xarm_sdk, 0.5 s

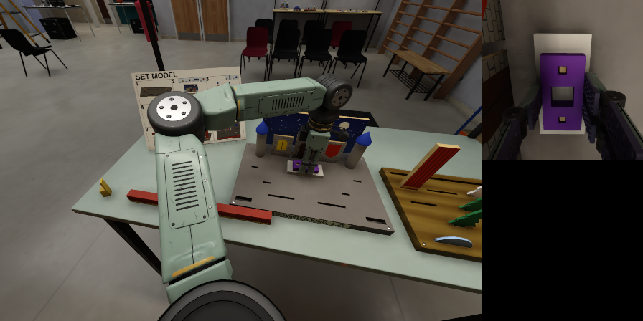R 614 -333 35, 0 0 -100, -91 42 0, 39. Base. Camera 236 -19 468, 71 -17 -69, -23 -97 0
arm.set_servo_cartesian([614.3, -333.0, 34.5, -179.8, 0.2, -114.6])
arm.set_gripper_position(280)
base.move(0.0, 0.0, 0.0)

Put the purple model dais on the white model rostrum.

arm.set_gripper_position(386)
base.move(0.0, -0.1, 0.0)
